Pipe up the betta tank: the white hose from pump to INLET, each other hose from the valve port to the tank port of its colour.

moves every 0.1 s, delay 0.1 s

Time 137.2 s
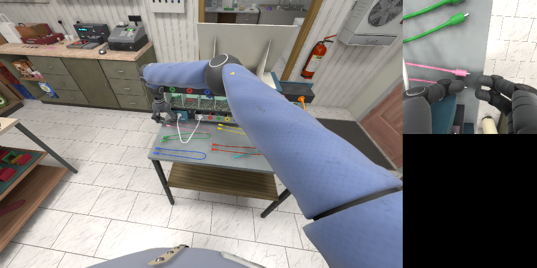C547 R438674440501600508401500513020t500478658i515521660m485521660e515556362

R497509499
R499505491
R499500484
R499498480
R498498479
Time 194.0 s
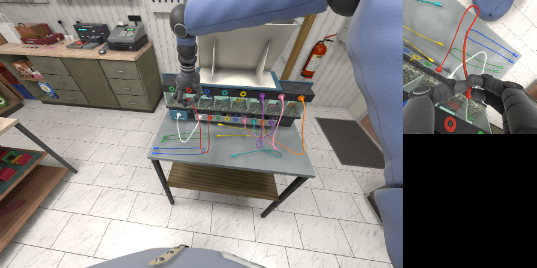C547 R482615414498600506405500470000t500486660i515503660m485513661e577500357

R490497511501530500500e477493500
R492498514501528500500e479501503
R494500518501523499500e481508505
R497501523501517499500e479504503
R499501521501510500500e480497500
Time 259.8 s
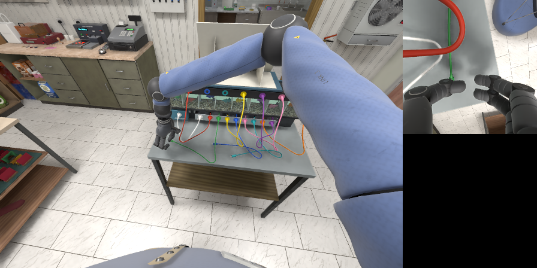C547 R453668392491600504453499412014t500481658i515518660m485518660e558533367

R516502514e510500500
R508499506
hold
hold
hold
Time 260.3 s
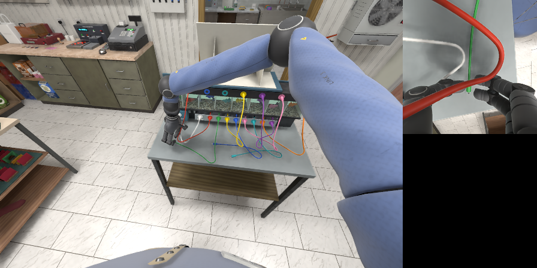C547 R459669398490599504455500411014t500481658i515518660m485518660e560533367

hold
R500500500
hold
hold
hold
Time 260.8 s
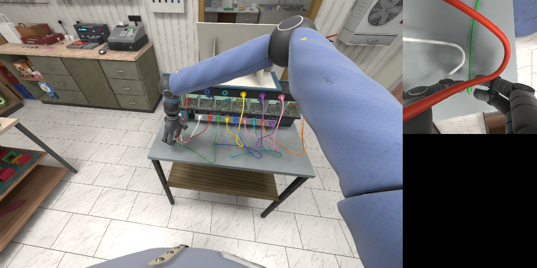C547 R459670398490599505454500411014t500481658i515518660m485518660e560533367

R496508501500499500500t500497500i500503500m500502500
R492516503500498500500m500503500
R492517502i500503500
R495514501501499500500
R498507500
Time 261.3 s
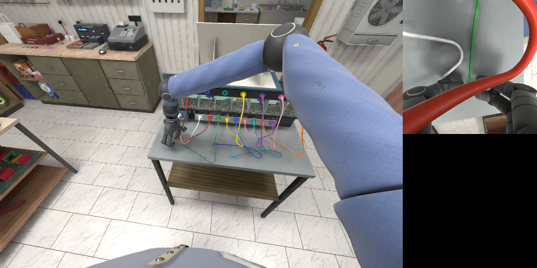C547 R456676399490599504456500410020t500478659i515520660m485521660e557538368

hold
hold
hold
R499500499
hold
hold
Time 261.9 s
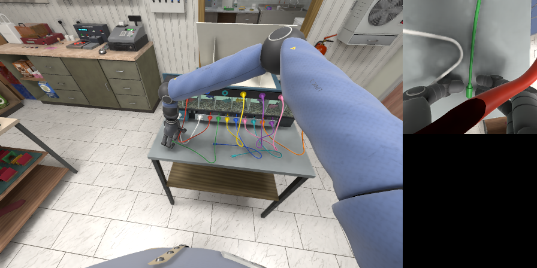C547 R456677399490599505457500410020t500478659i515520660m485521660e557539368

Rt500505500i500496500m500496500
R498500498t500506500i500495500m500495500
hold
Rt500504500i500496500m500495500
Rt500503500i500496500m500495500
Rt500503500i500496500m500495500
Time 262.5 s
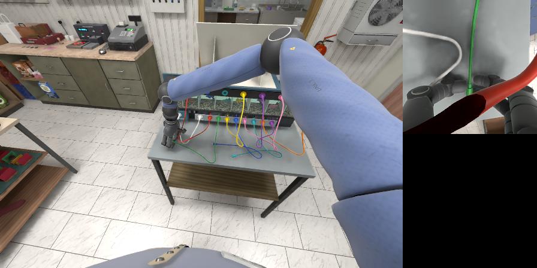C547 R456677399490599505457500410007t500485659i515514659m485515660e557539368

R499499499t500498500i500496501m500501500
Ri500496501m500501500
Ri500495500
Ri500495500
Ri500495500
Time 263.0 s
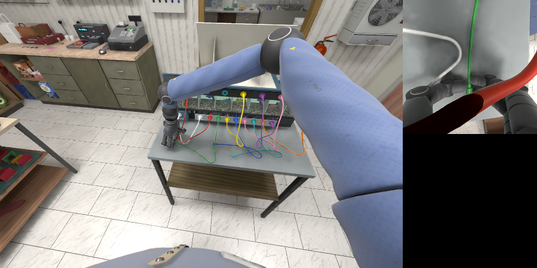C547 R456677399490599505457500410006t500483659i515509660m485515660e557539368

Ri500495500
Rt500502499i500500499m500499499
Rt500505498i500499499m500497499
R499496499
R500491499m500497499
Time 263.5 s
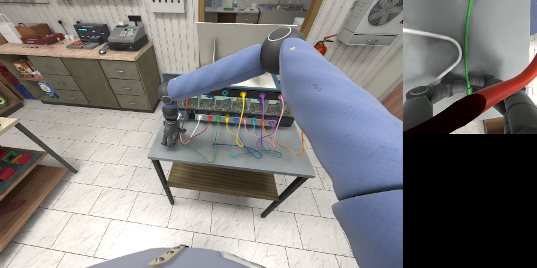C547 R456677399490599505457500410004t500484658i515506660m485515660e557539368

R501485499
R501481498
R502480498e501486498
R502482498e501487498
R501489498e501494499
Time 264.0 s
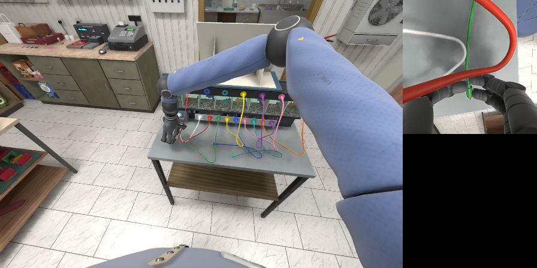C547 R457668398490599505457500410004t500484658i515506660m485515660e559531367

Re499501500
hold
hold
R495492504500504500500t500504498i500497498m500496498
R492485509500509500500t500506497i500495497m500494497
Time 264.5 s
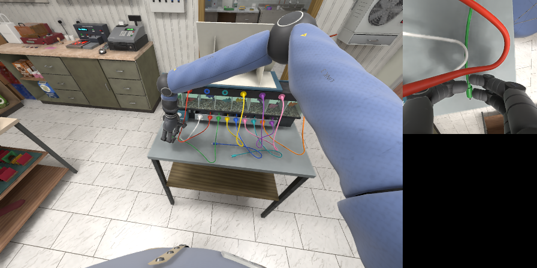C547 R457667399490599505456500410004t500484658i515506660m485515660e559531367

R488482517500516500500t500508496i500494497m500492497
R485479524500522500500
R488467528500527500500t500509495i500493496m500492496
R494455529501530500500t500510494i500492495m500491495
R498451526501531500500t500511494m500490495e491482496
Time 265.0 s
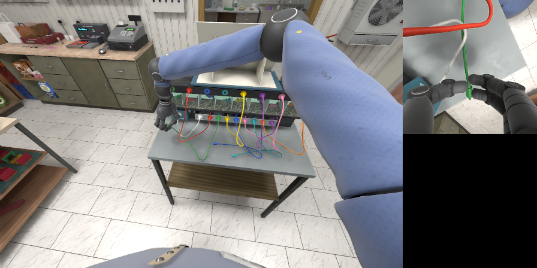C547 R452650413493599509421500439002t500485658i515505660m485514660e553527366

R501453522501531500500i500492495
R502459519501531500500t500512494i500491495e488481495
R502466517501531500500t500512493m500489494e485478494
R502468514501531500500i500490494m500488494e482474492
R502469509501529500500t500513492e482475492
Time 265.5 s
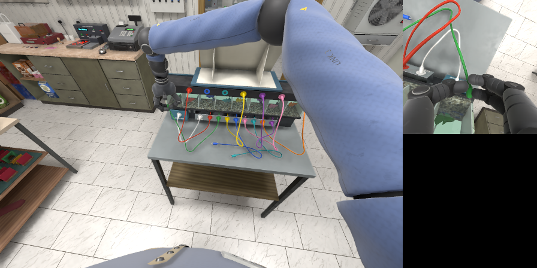C547 R453629424499599512400500495001t500486659i515505660m485514661e547514363

R501469502501523500500i500490494m500487494e487478492
R501470499501517500500e489474490
R503477505500511499500t500514491i500489493m500486493e488483492
R503484512500507499500t500515491i500488493e488496497
R502493517t500512493i500491495m500488494e490504500
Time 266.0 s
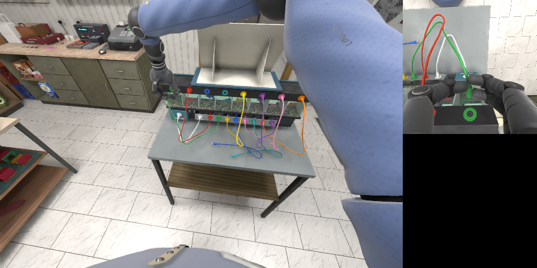C547 R454616427503599513403500524001t500486659i515504660m485514661e542503359

R502498517500501500500t500509495i500494496m500491496e491506501
R501500510i500493496e494506501
Re497504501
hold
hold
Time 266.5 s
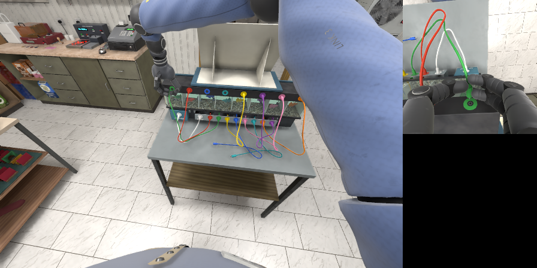C547 R455616433504599513403500526001t500485659i515505661m485514661e539504359

hold
R500499499
hold
hold
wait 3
R499499498
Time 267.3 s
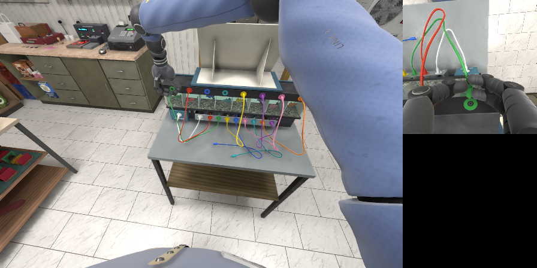C547 R455616433504599513403500526001t500485659i515505661m485514661e539504359

hold
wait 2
R501499503503498499500
R501499507505497499500
R501499507
R501500505
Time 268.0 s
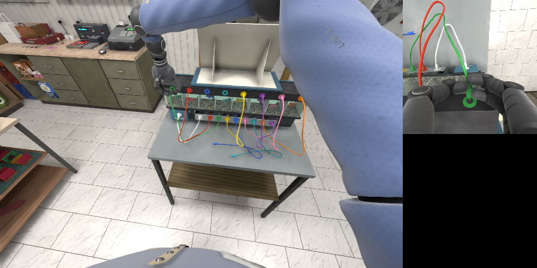C547 R456616435504598517403500523001t500485659i515505661m485514661e539504359

R500500505
R500499504
R500499501
Rt500511494i500492495m500490495
Rt500512493i500491494m500489494
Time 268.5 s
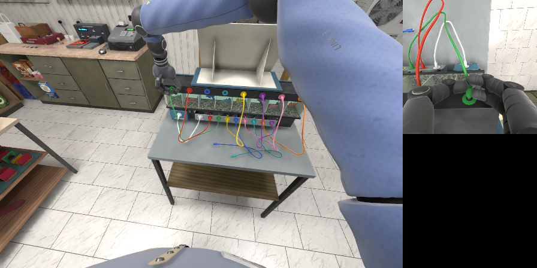C547 R456616437504598517403500523001t500485659i515505661m485514661e539505359

Rt500514491i500489493m500487493
Rt500516490i500488492m500486492
Rt500517489i500487491m500485491
Rt500521486i500484489m500481489
R501499500500499500500t500523483i500482487m500479487
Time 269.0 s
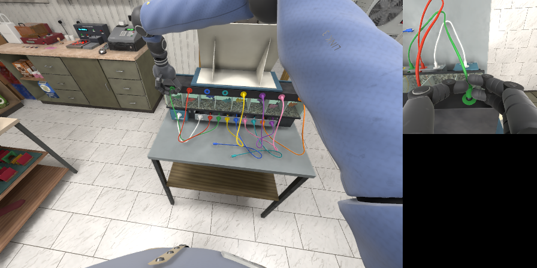C547 R456616437504598517403500523000t500486659i515504660m485514661e539505359

R501498501t500523483
R501498501500498500500t500523483i500482487
R501498502
R501498504
R501498507
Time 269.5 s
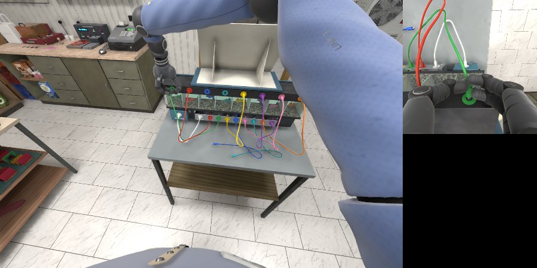C547 R456616438503598517402500521000t500486659i515504660m485513661e539505359

R502498510
R502498511
R502498510501500500500
hold
R501498503
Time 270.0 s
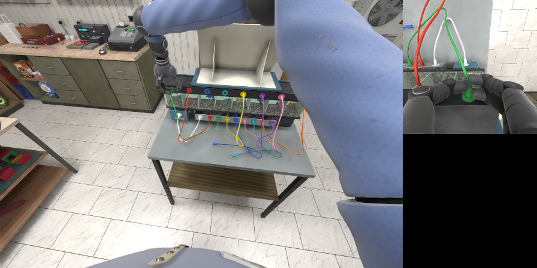C547 R456616440503598517402500521000t500486659i515504660m485513661e538506360

R500498499
R500498498
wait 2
Rt500521485i500485489m500481488
Rt500510492i500497494m500491493
Rt500496498i500511499m500503498
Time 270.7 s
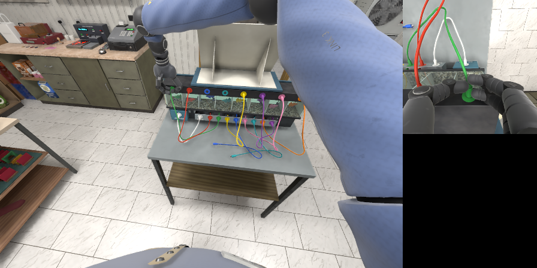C547 R456616439503598518402500521000t500486659i515504660m485513661e539505359

Rt500491500i500516500m500507499
Rt500490500i500516501m500508499
Rt500493501i500510501
Rt500498500i500504500m500502500
hold
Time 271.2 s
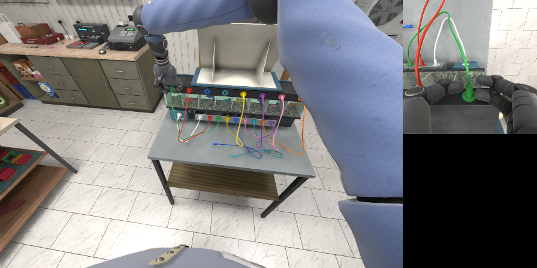C547 R456616439503598518402500521022t500477658i515522660m485521660e539505359

Rt500501500i500499500
hold
hold
hold
R500495496
R501489492500499500500e501492497
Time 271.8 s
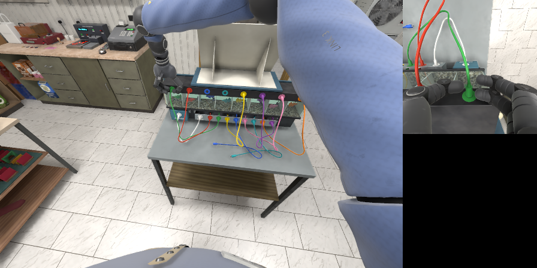C547 R456616439503598518402500521021t500477658i515521660m485521660e539505359

R504485484500496500500
R509485471499492500500
R515491459499488500500
R520500451499484500500
R526509451498479500500e547491497
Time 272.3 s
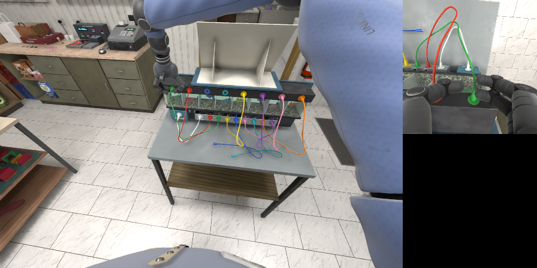C547 R460610427501598518400500509021t500477658i515521660m485521660e551497357

R530516456498474499500
R533520464498471499500
R533523472498470499500
R533525480498471499500e539507497
R532526485498471499500e535508497
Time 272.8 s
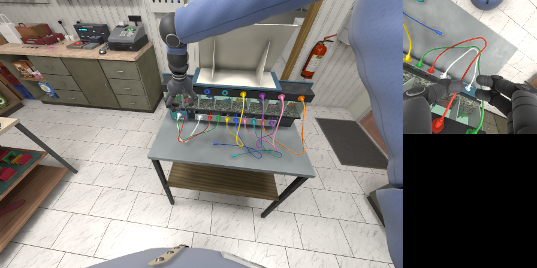C547 R478621404494599515410501456021t500477658i515521660m485521660e580494354

R532526488498470499500e532509497
R532527490499470499500e530509497
R533529492499471499500e527511498
R533530492499471499500e524512498
R533534495499471499500e520514500
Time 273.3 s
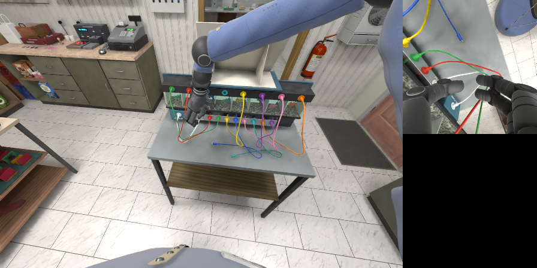C547 R497637399488599507448500414021t500477658i515521660m485521660e595499352

R534538498499471498500e515517502
R533542500500475498500e515525505
R532545502500481498500e521539507
R531541499500486498500e521537505
R530532492500490499500e528534499
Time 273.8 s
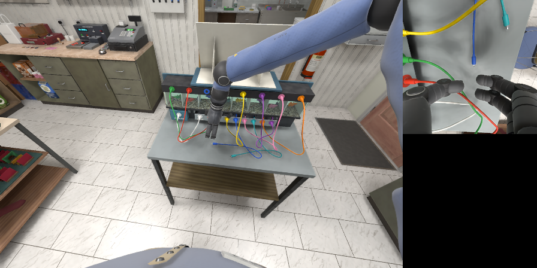C547 R515660398489599500492499400021t500477658i515521660m485521660e606513354

R524519489501493500500e528528496
R517511489e520517496
R509504493500499499500e509507498
R502502497500499499500
hold
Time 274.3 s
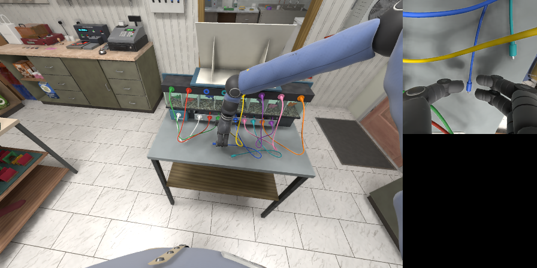C547 R525669394489599500501500400021t500477658i515521660m485521660e614521352

hold
R500498499
hold
hold
R494507499500503500500
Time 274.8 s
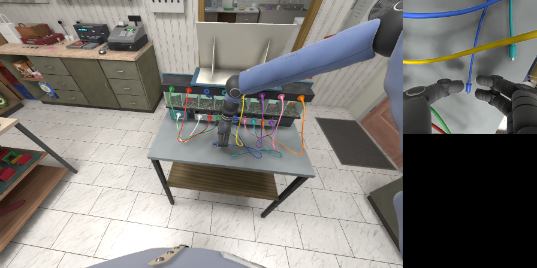C547 R526669394489599500502500400021t500477658i515521660m485521660e615520352

R490516499500505500500
R491517499500504500500
R494513499500503500500
R498507499
R499501499
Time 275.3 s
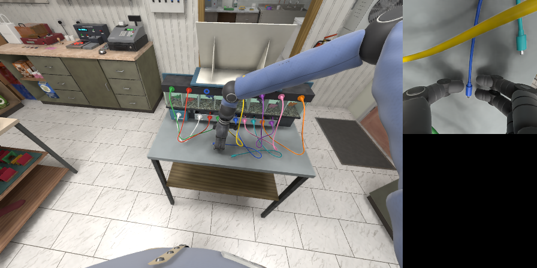C547 R522677394489599500495499400021t500477658i515521660m485521660e612527354

hold
hold
hold
hold
Rt500504500i500496500m500496500
Rt500505500i500495500
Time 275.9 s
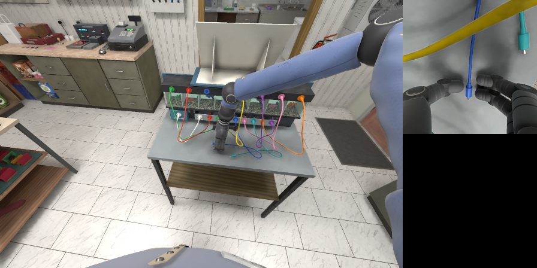C547 R522677394489599500495500400021t500478658i515521660m485521660e612527355

Rm500495500
Rt500504500i500495500m500495500
R498499499t500503500i500495500m500495500
Rt500503500i500495500m500495500
R499499499t500499500i500495500m500495500
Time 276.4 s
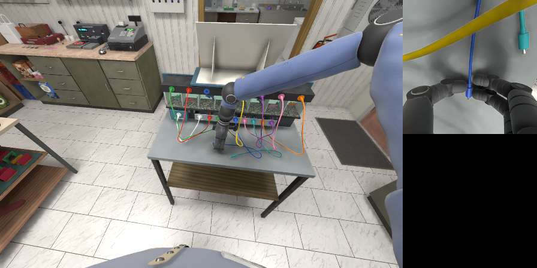C547 R522677394489599500495500400006t500484659i515513660m485513660e612527355

Ri500495500m500501500
Ri500495500
Ri500495500
Ri500495500
Rt500501500i500500499
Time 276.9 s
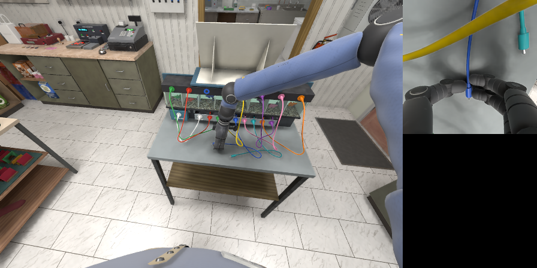C547 R522677394489599500495500400005t500482659i515506660m485514660e612527355

Rt500504499i500499499m500497499
hold
Ri500498499
Rm500497499
Rt500503499
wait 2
Rt500504498m500496498
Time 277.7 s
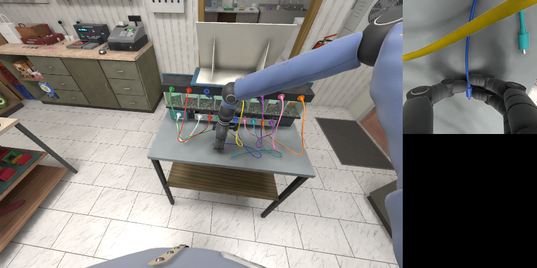C547 R522677394489599500495500400003t500484659i515507660m485514660e612527355

hold
Ri500497498
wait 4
R499498499
R499495499
R499491499
